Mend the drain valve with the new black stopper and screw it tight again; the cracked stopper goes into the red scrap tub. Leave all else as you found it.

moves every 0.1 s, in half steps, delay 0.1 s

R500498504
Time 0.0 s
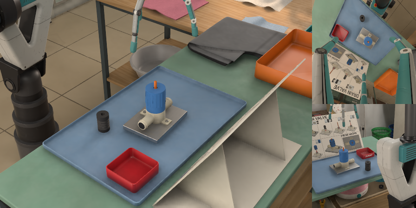C536 R497635500500600500554500584175t500404700i583548700m417548700e416578460

R500500504500514500500t500506500i495497500m505497500
R500502504500534500500t500512500i490494500m510494500
R500506506500558500500t500512500i490494500m510494500
R498510508500572500500t500511500i491495500m509495500e489480511
R498516508498584500500t500511500i490495500m510495500e487476515
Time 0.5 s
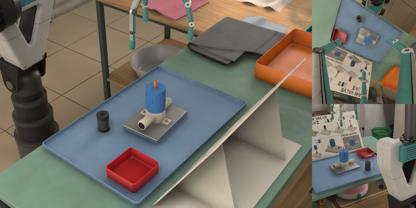C536 R497636500500600501574500568151t500419700i571541700m429541700e416576461

R500520508498592500500t500511500i491495500m509495500e487474517
R499524510500598500500t500511500i491495500m509495500e489474519
R499528510500604500500t500511500i491494500m509494500
R499534512500608500500t500511500i491494500m509494500
R497538514498612500500t500511500i490494500m510494500e492474526
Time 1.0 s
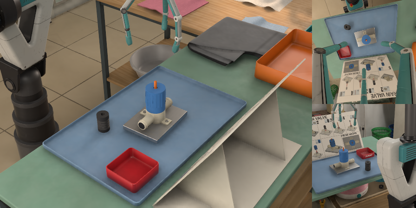C536 R497641502500600500600500505114t500437700i556532700m444532700e413570465

R497542516500614500500t500511500i490495500m510495500e492470532
R499540514500616498500t500511500i490495500m510495500e492468536
R499540514500614498500t500512500i490494500m510494500e496478530
R499542514498614500500t500511500i490494500m510494500e503490518
R499542514500612500500t500505500i496497500m504497500e507500508
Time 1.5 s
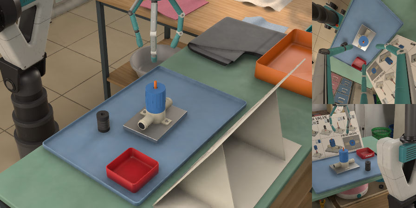C536 R497650504500600500573500432077t500456700i540523700m460523700e412565472

R497540514500608500500t500503500i496497500m504497500e510504501
R497536512500604500500t500504499i495497499m505497499e508502502
R497532510500598500500t500511498i487493498m513493498e508506498
R499528510500592500500t500503500i496498500m504498500e508502506
R499524510498586500500t500496501i503502501m497502501e508506498
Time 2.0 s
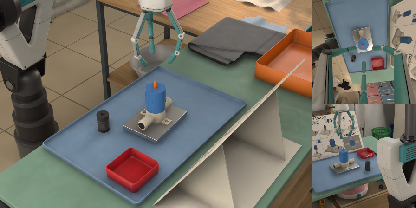C536 R497658506499600500510500400054t500466699i529517699m471516699e414565473

R500518508498570498500e506508494
R498514508498552498500
R500512506500532500500
R500508506500516500500
R500506506
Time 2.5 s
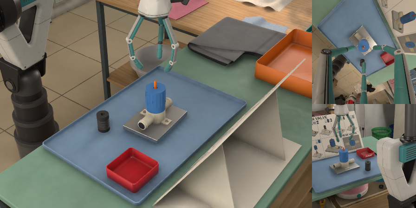C536 R497661507500600500474500404067t500460700i535520700m465520700e415566474

hold
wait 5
R500498506
hold
hold
hold
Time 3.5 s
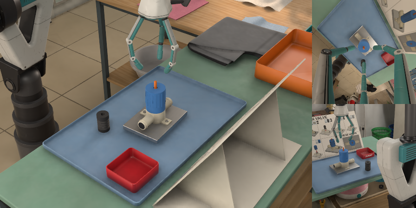C536 R497662507500600500473500404067t500460700i535520700m465520700e415566474

R498496504
hold
hold
R498516504500506500500
R498538504500512500500
R498568502500518500500
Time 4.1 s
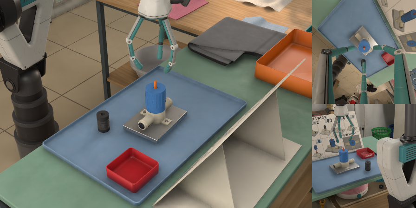C536 R497664507500600500471500404067t500460700i535520700m465520700e415566474

R498586504500522500500e524514503
R500594502500524500500e530516508
R498594504500526500500
R500584504500526498500
R498572502500524498500
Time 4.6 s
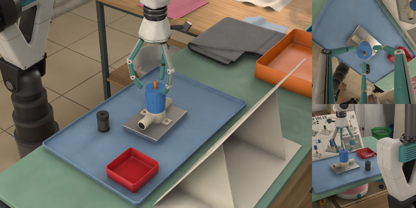C536 R497682508499600500455500410067t500460700i535520700m465520700e421569476

R500548502500520498500
R498528504500516500500
R500512502
hold
R500500502
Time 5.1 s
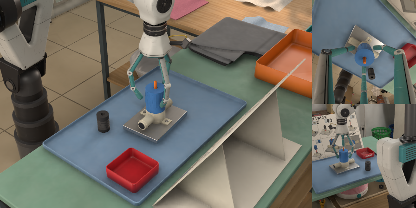C536 R497689508500600500446500416067t500460700i535520700m465520700e424570477

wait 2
Rt500505500i495497500m505497500
hold
Rt500505500i495497500m505497500
Rt500505500i495497500m505497500
Rt500505500i495497500m505497500
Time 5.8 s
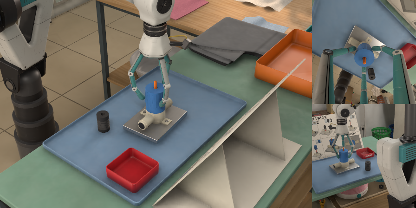C536 R497689507500600500446500416056t500465700i530517700m470517700e424570477

Rt500506500i499500500m505497500
Rt500507499i491495498m508495498
Rt500520494i474485491m525486491
Rt500532488i458475482m541477482
Rt500536487i454473479m545474479
R500496502500496500500
R498496502500484500500
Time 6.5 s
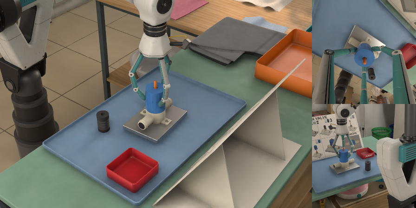C536 R497689508500600500446500416048t500471698i528517699m474515699e424570477

R498496502500464500500t500534488
R498494502500442498500i455472479e500518472
R498494502500416500500i457470480m546477480
R496492502500388500500i460467480m548481479
R496492502500366500500i463464480m550485479e502550442
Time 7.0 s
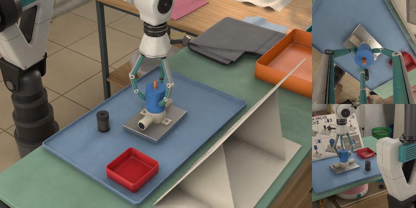C536 R497689507500600500486500401048t500471698i523521699m471510699e424574471

R496492502500356500500e501552444
R498492502500352500500e501552448
R502492502500352500500m545480480e503552452
R504492502500352500500i455470480m543478481e505554456
R504492504500352500500e504552460
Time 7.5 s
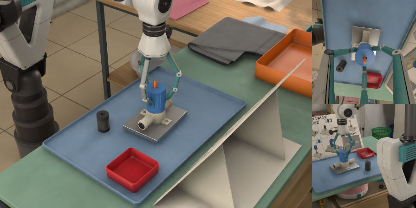C536 R496689507500600500570500429048t500471698i530516699m476515699e424584461

R504492506500352500500e504550464
R504492506500352500500e504546468
R502492506500352500500e506546472
R502492506500352500500e504546472
R502492508500352502500e505544476
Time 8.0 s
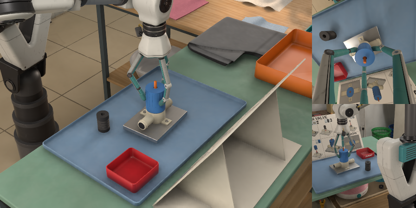C536 R497689506501600500597500524048t500471698i529517699m476515699e425593454

R502492508500352500500e507542480
R500492508500352500500e505538482
R500492508500352500500e503538482
R498492508498352500500e503536484
R498492508498352500500e505536486
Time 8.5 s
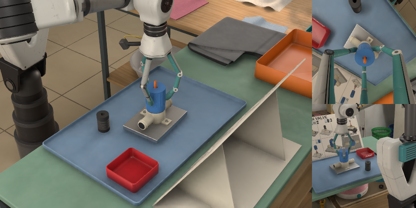C536 R497689507501600500529499596048t500471698i529517700m476515699e426601451

R498492508498352500500e505538486
R496492506500352500500e505534488
R496492506500352500500e503532488
R496492506500354500500e505530490
R496492504498354500500e503528488
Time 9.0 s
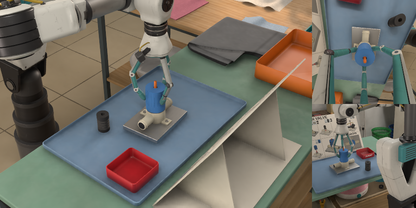C536 R497689507500600501432500574048t500471698i529517700m476515699e427608448

R496494504498352500500e504532492
R496492502500352500500
R496492502500352500500e502530492
R498494500500378500500e502524494
R498494500500422498500t500534489i455469479m544480481
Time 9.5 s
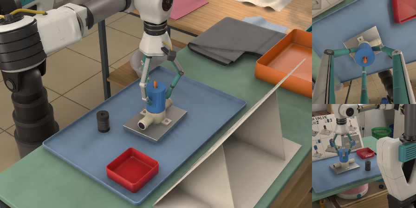C536 R497689508500600500402500480048t500471698i529517699m476515699e428614447

hold
R500494500500488500500
hold
hold
hold
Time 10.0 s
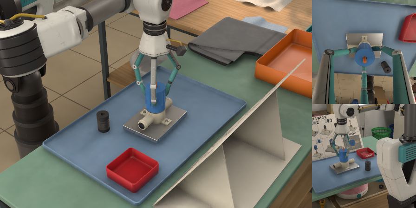C536 R497689508500600500410500456048t500471698i529517699m476515699e428615447

R500498502500500500500
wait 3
R500498502500500500500
Rt501533489i455470478m542479481
hold
hold
Rt501532490i457472480m540480483
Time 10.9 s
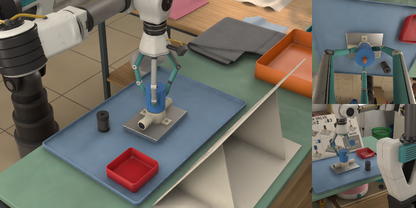C536 R497689508500600500411500455048t500471698i529517699m476515699e428615447

R500496502500504500500t500516496i478486493m520490494
R500494500500508500500t500499500i500500501m500500501
R500492500500512500500i501500500m499500500
R500494500500516500500t500499500i501501500m499501500
R500496502500526500500t500499500i501501500m500501499
R498498502500542500500t500498500i503502500m499501499
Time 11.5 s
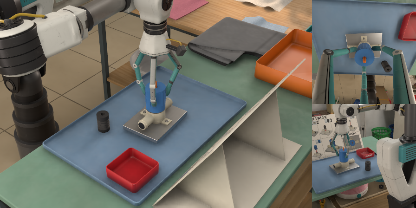C536 R497688508500600500407500463054t500467699i531518700m473517700e428614447

R498500502498578500500t500494501m494503500e498488502
R498502502498614500500t500494501m492503500
R500500504498642500500m495501500e496472504
R500498504500652500500t500499500
R500498504500656498500e492468505
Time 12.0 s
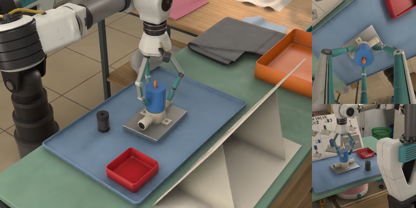C536 R497688507500600500411500546065t500461700i534519700m466520699e427610448

R498500504500656500500
R500498502500658500500e494468508
R500498502500658500500
R500496502500658500500e491464509
R498498504500656500500
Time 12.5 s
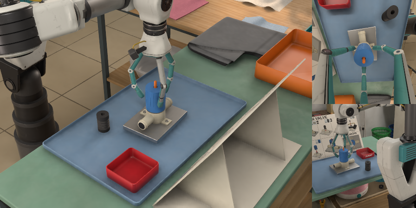C536 R497688507500600500491500600065t500461699i534519700m466520699e426604450

R500498502500656500500e493462514
R500498504500656500500
R500496504500658500500e495460518
R500498504500658500500
R500498502500658500500e495458522
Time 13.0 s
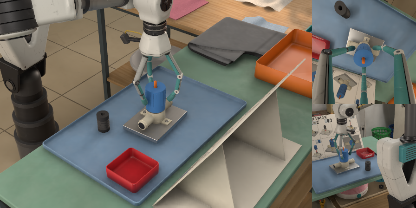C536 R497688507500600500585500553065t500461699i534519700m466520699e425596453

R500498502500656500500
R500498502500656500500e494454528
R498498502500658500500
R498496502500658500500
R498496502500658500500e494452536
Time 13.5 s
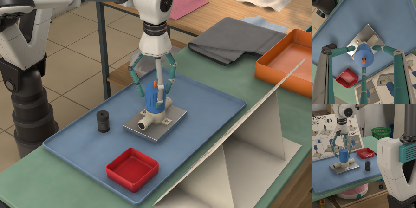C536 R497689507500600500586500448065t500461699i534519700m466520699e424587459

R500496502500656500500
R500498502498656500500e497446548
R500498504498656500500
R500498502498650500500e497448556
R500498502500608498500
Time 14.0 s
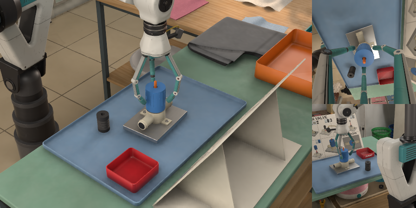C536 R497688507500600500493500400065t500461699i534519700m466520699e424576469

R500498502500560498500
hold
hold
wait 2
R500498504498498500500t500505500i495497500m504498501
R498498504500496500500
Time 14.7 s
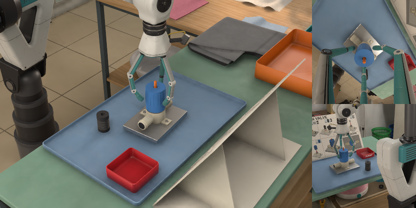C536 R497688507501600500468500405063t500462699i533519700m467519699e423573472

R498498504500492500500t500505500i495497500m504498500
R498498502500488500500t500505500i495497500m505497500
R500498502500482500500t500505500i499500500m505497500
R500498504500474500500t500501500m505497500
R500496504500454500500t500505499i493495498m506497498
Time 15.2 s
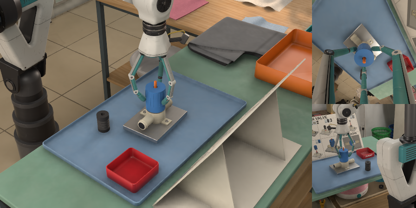C536 R497688507501600500475500403053t500468700i529518700m472516700e423574470

R500496502500432500500t500513497i481487495m517491495
R500496502498400500500t500521494i471481490m528487491e504536462
R500494502498374500500t500522493i470481489m530486490
R500494502498358500500e505548456
R500494502500350500500t500521494m530487490
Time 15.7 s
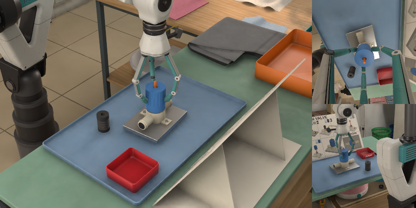C536 R497688507500600500544500410049t500471698i527517700m472515700e424581463

R500494502500348500500m531487490e505554458
R500494502500346500500
R502494502500348500500e506548468
R502494504500348502500
R502494504500348502500e507544476
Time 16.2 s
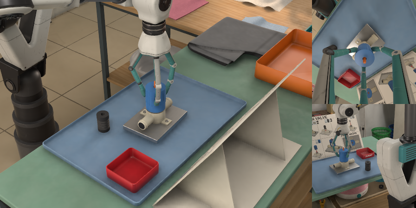C536 R496688507501600500599499485049t500470699i527516700m472515700e424591455

R502494504500346500500
R502494504500346500500i471481490m531488490e507542480
R500494506500346500500
R500494506500346500500e505536484
R500494506500346500500
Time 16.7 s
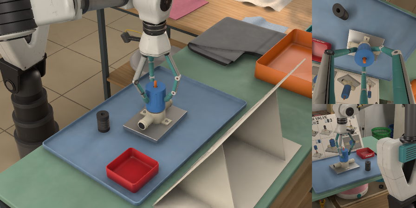C536 R497688507500600500561500580049t500470699i528516700m473515699e425600451

R500494506500346500500
R500494508498346500500e507536488
R498494508498346500500e505530490
R498494508498346500500i471482490m531489490e506530492
R498494506500346500500e505532488
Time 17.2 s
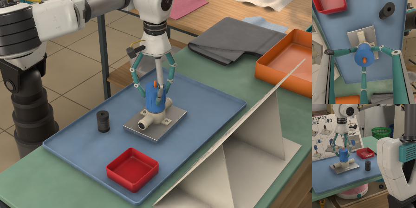C536 R497688507500600500459500591049t500470699i528516700m473515699e427607449

R498494506500348500500
R496494506500348500500e501528490
R496494506498346500500
R496494504498346500500
R496494504500354500500t500520495i470483490e502526494
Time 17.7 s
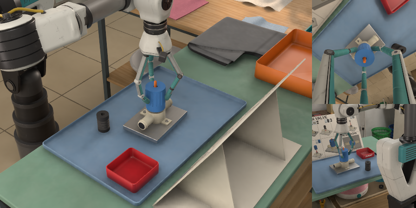C536 R497688507500600500400500507049t500470699i528516700m474516699e428613447

R496494502500394500500
hold
R498494502500478500500
hold
Ri469484490
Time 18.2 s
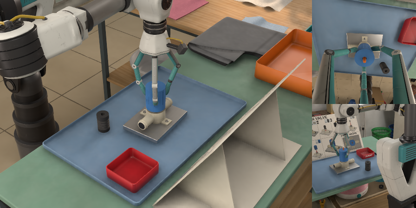C536 R497688507500600500412500452049t500470699i528516700m474516699e428615447

hold
R498498502
hold
hold
hold
R500498502500500500500
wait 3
R498496502500504500500t500514497i478488494m523492494
R496494502500506500500t500504499i493497499m507498499
